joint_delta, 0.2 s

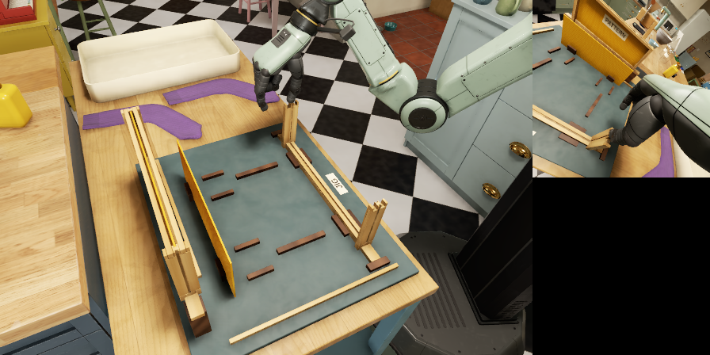R joints 23 31 108 26 -110 -30, 637 -130 170, -2 -1 -100, 93 38 -2, 31, tips 19 22 149, 20 91 150, 8 52 89, -14 48 80. Torso joints 605. Base. Camera 695 577 658, -3 -68 -73, -100 4 1

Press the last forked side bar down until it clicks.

R507503512516497508501t500500500i500500500m500500500r500500500 B500500500
